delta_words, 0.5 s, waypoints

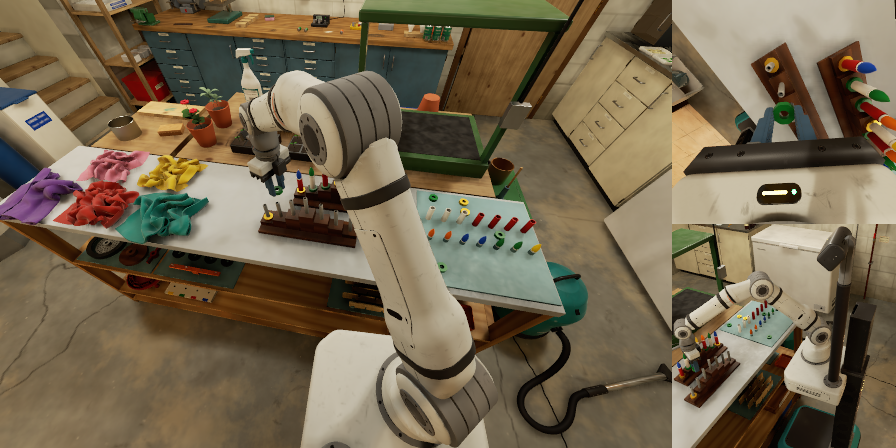R -178 522 548, 0 100 -1, 56 0 83, 29. Base. Camera 707, 0 79 62, 100 0 0

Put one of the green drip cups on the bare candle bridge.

R left 10 down 4 tipaway 0 close 28 B501500500
